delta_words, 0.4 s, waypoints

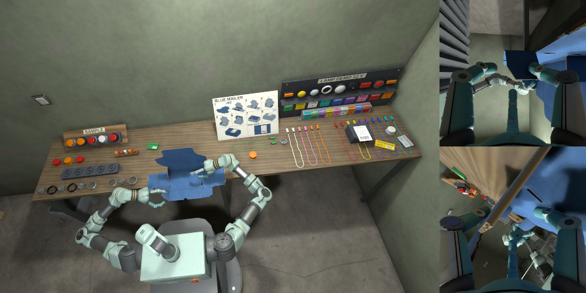R -290 1333 702, -90 44 -1, 8 14 -99, 84, tips 0 -51 147, 42 24 147, -44 26 147. L -477 1330 546, 83 53 16, -43 43 80, 62, tips 0 40 146, 34 -19 146, -33 -19 147. Base. Camera 2238, -9 83 55, 99 10 0

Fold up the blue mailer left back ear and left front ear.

R down 21 away 1 tipleft 1 open 29t500501500i548510487m500500500 L right 48 up 2 away 4 tipleft 1 open 1t500499500i500500500m500500500 B500500500
